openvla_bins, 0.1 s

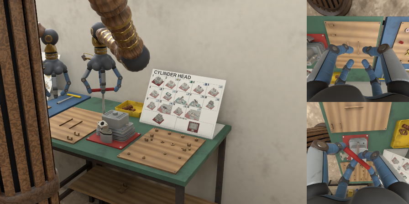R -245 -61 1749, 0 93 36, 97 -8 21, 103, tips 0 -61 178, 15 0 178, 0 62 178, -13 0 178. L -493 -45 1816, 0 93 36, -96 10 -26, 46, tips 0 33 179, 33 0 179, 0 -33 179, -33 0 179. Base. Camera 807, 0 -93 -36

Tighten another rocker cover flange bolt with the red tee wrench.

128 128 128 128 165 141 115 128 128 128 128 128 128 128 128 128 128 128 128 128 128 128 128 128 128 60 128 128 128 128 128 128 128 128 128 128 128 128 128 128 128
